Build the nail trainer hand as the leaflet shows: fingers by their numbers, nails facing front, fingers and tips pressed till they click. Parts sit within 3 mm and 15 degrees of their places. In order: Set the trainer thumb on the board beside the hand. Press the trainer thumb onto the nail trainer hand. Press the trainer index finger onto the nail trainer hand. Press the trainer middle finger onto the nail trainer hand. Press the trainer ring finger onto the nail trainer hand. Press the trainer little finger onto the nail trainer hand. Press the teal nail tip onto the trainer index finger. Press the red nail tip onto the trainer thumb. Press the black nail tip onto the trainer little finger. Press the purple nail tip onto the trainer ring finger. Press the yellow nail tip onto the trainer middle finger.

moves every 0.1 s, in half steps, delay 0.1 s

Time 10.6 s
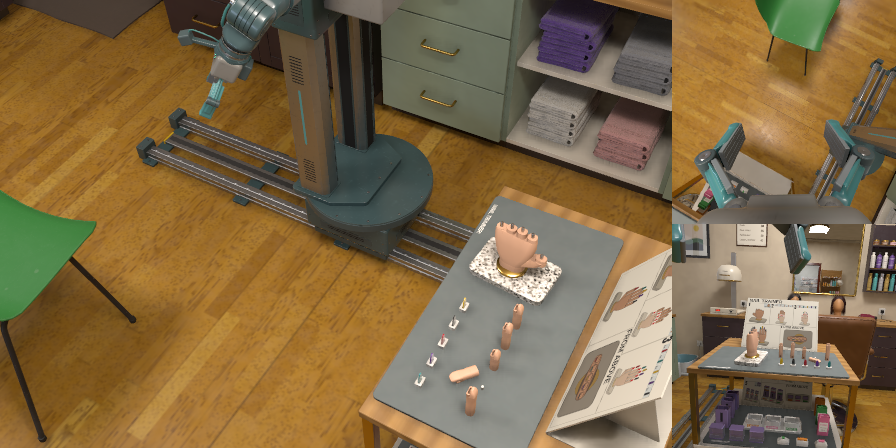C548 R417763572448585501503500600096e456719594

hold
B503500500
B510500500
B520500500
B531500500
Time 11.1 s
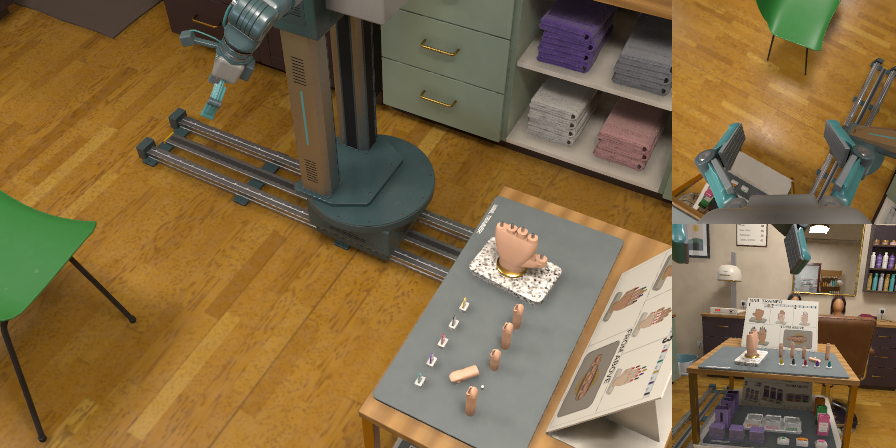C548 R419763570448585501503500600096e457719593

B540500499
B548500499
B555500499
B561500500
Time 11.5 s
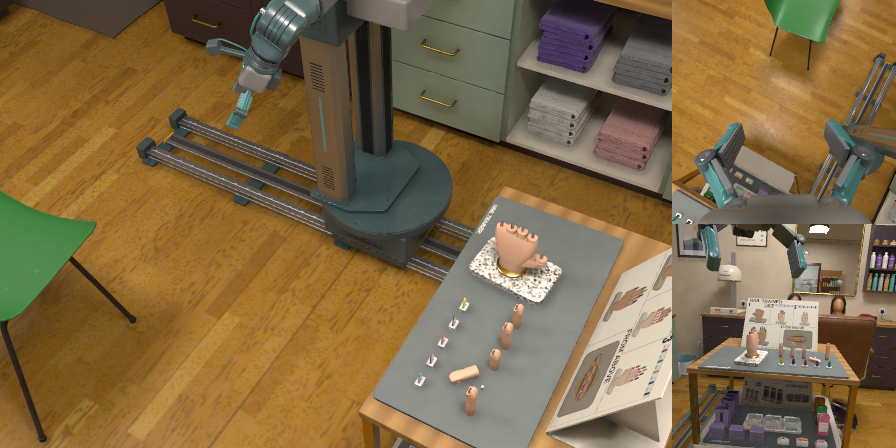C548 R435763561448585501503500600096e471719584

B565500500
B567500499
B568500499
B568500499
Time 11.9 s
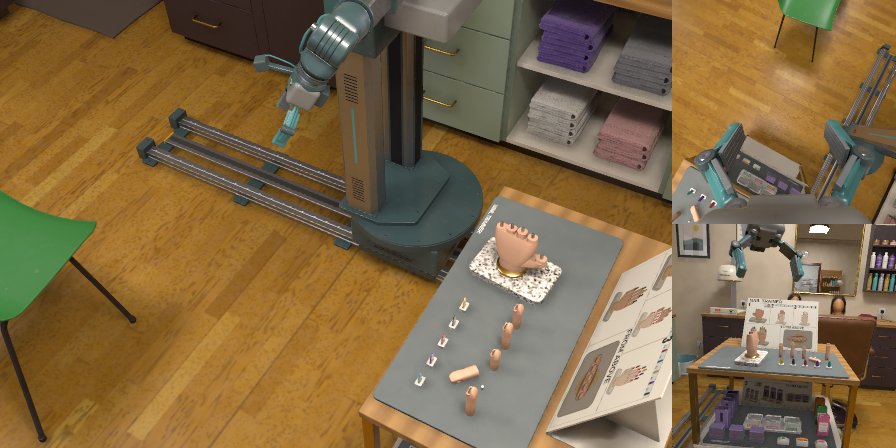C548 R459763546448585502503500600096e494719570

B567500499
B563500499
B558501500
B552501500
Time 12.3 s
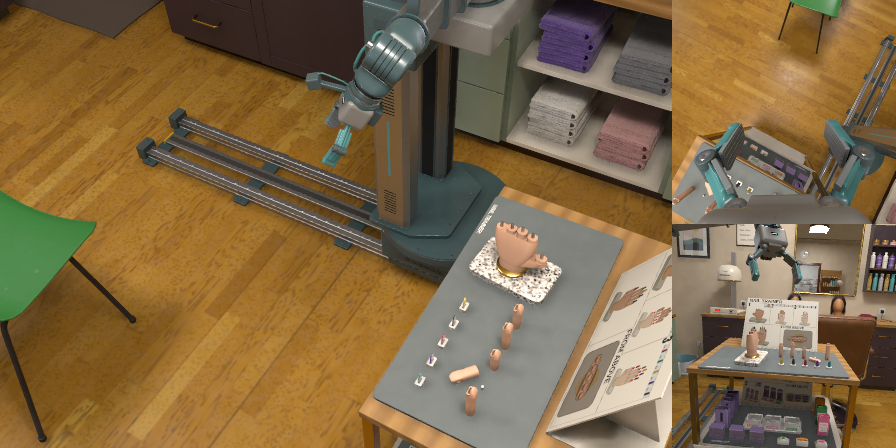C548 R482763531448585502503500600096e518719555

B544500500
B536500499
B526500499
B516500500
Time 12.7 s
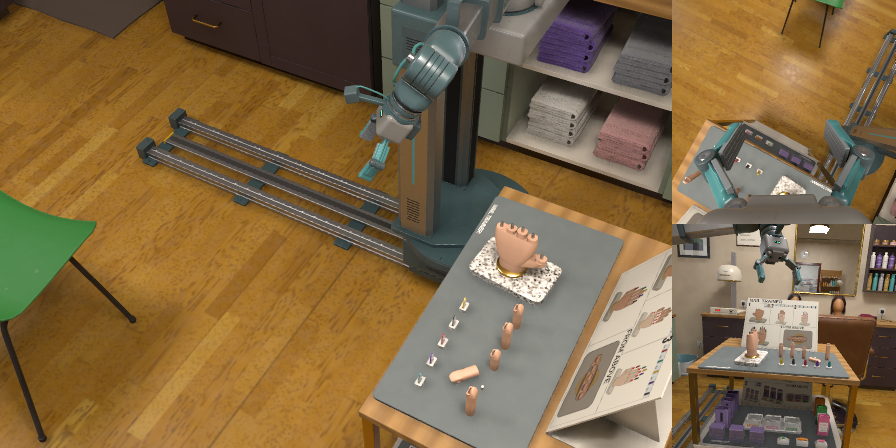C548 R498763522448585502504500600096e535719544

B507500500
hold
hold
hold
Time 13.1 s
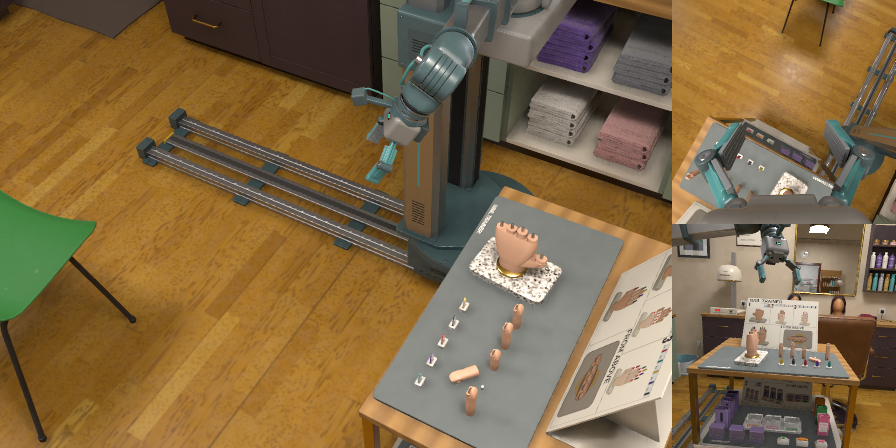C548 R500763521448585502504500600096e538719542

hold
R504510491503498500460
R509522480504498498460
R519540462507496497460
R527554448507492493460
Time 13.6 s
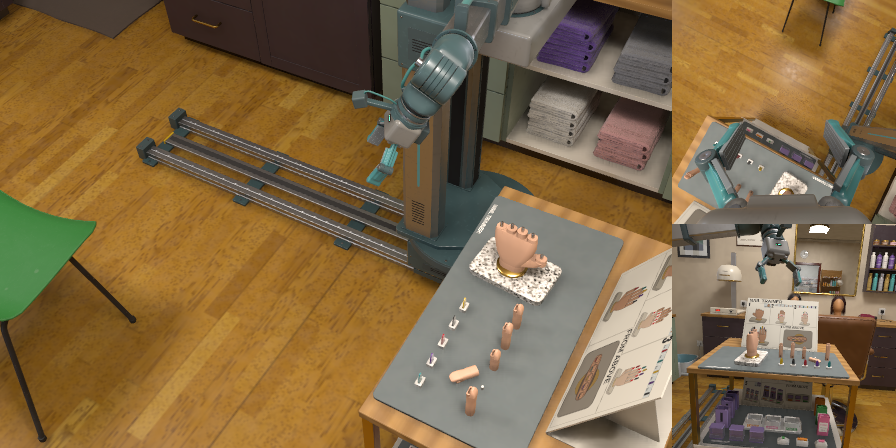C548 R500764519448585502503499600093e539720541

R534570434507490480460
R541580424504486466463
R545586419503486453500
R545584419499486446500
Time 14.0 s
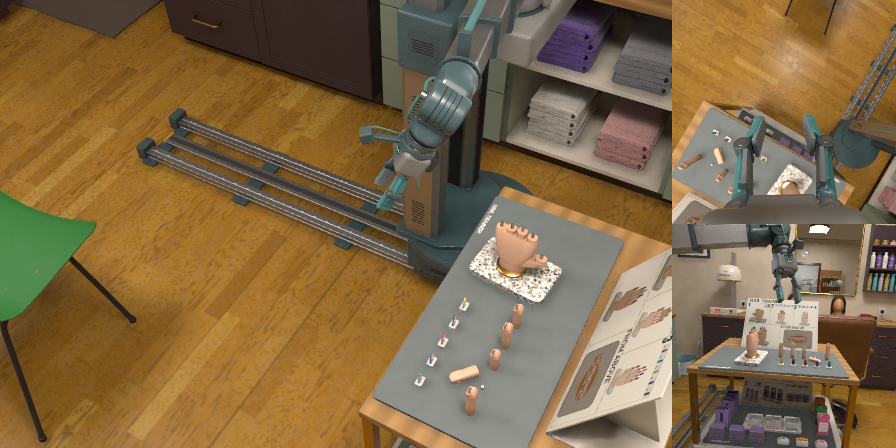C548 R506776508457590503497495600041e539728530

R545582419497486442500
R543580421497486442500
R545582419497486442500
R546584417497486444500
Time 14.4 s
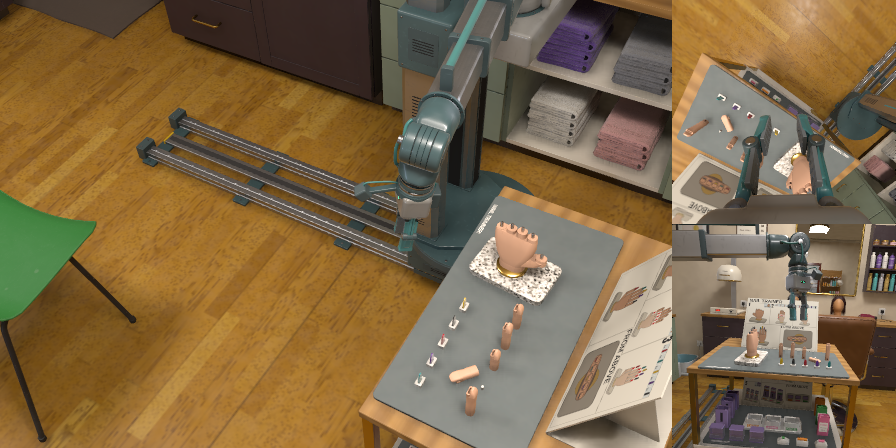C548 R514791494488599501487498599033e530736517

R545586414497486449500
R545586414498488454500
R544588413501490464500
R545590412504490473500
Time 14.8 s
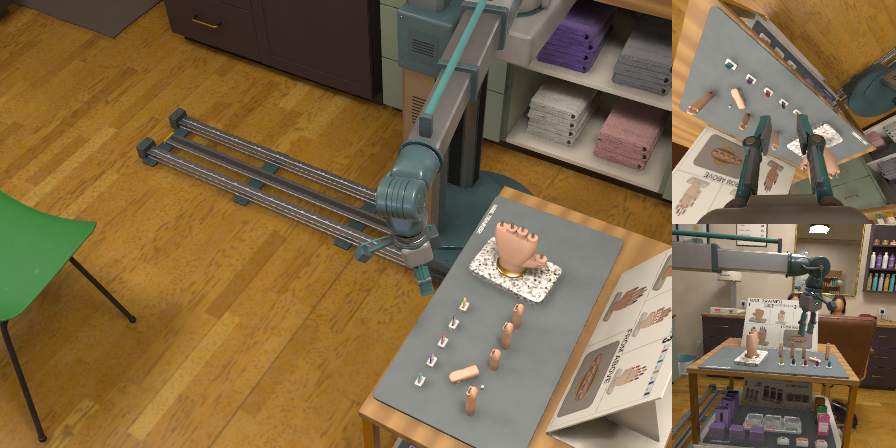C548 R522806479520598500479504598033e520750502

R545592412506490485500
R545588414509490491500
R538578424508492496500
R532564437507494497500
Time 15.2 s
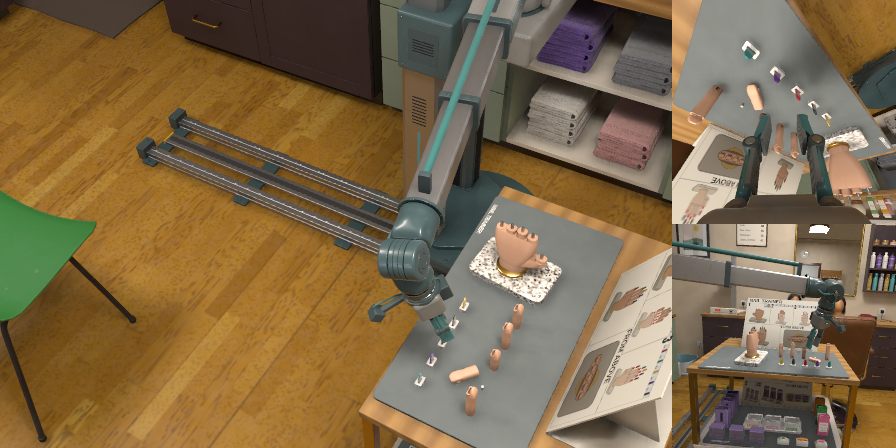C548 R530822464532595506473503596033e521766484

R523544457504496498500
R513526475
R505514489
R502506497500500500500
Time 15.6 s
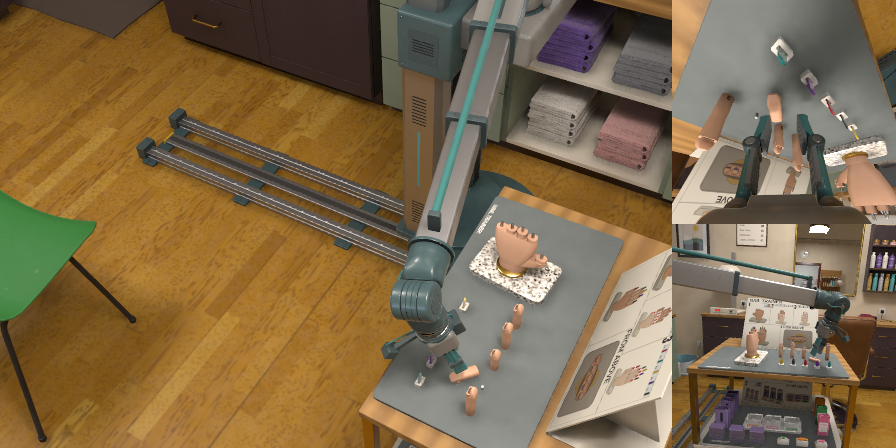C548 R535831455533594510470500596033e524775473

R501502498
hold
hold
R506510492
R511520484500502500500
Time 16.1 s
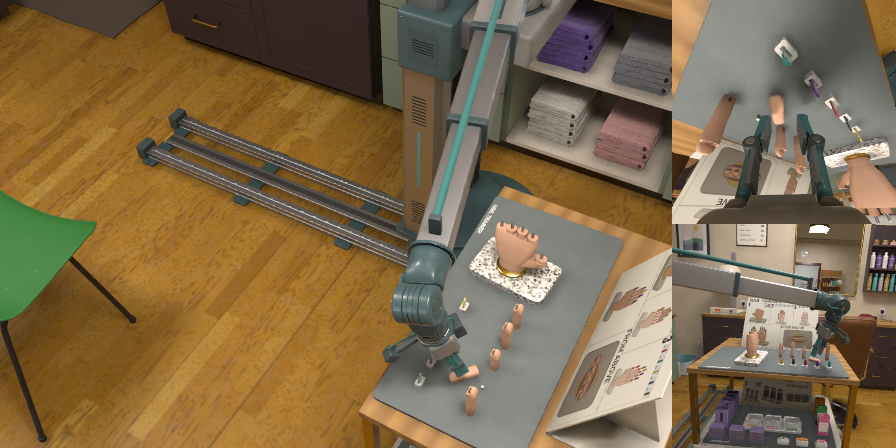C548 R535832454533594510470500596033e524775472

R511528484
R507528490
R501526498
R500526500
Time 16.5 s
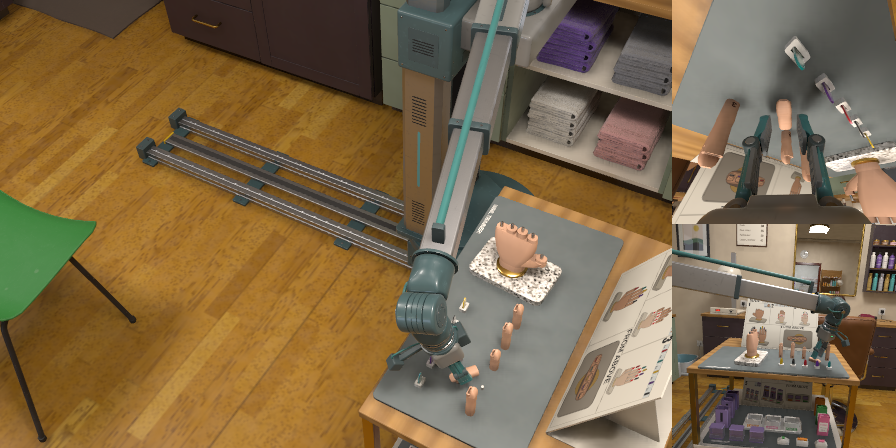C548 R537836452533594510471500596033e526779470

R499524502
R500520500
hold
R500504500
